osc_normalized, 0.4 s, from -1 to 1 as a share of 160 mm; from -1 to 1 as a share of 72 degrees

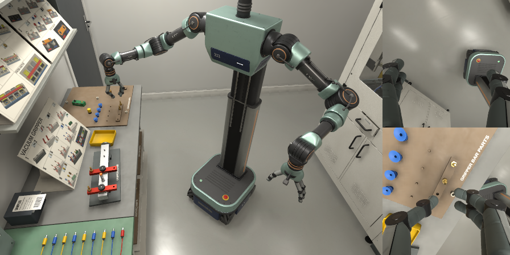R 429 -605 140, -4 2 -100, -97 25 5, 25, tips 0 -21 145, 12 20 147, -12 21 146. L 380 502 138, 0 0 -100, 0 -100 0, 126, tips 0 75 145, 12 -74 147, -12 -74 147. Base. Camera 1130 607 1046, -57 -48 -66, -65 76 1

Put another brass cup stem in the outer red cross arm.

[-0.006, -0.010, -0.247, 0.000, 0.000, 0.000, 0.61, 0.000, 0.000, 0.000, 0.000, 0.000, 0.000, 0.000, 0.000, 0.000, -0.008, -0.001, 0.003, 0.000, 0.000, 0.000, -1.00, 0.000, 0.000, 0.000, 0.000, 0.000, 0.000, 0.000, 0.000, 0.000, 0.000, 0.000, 0.000]
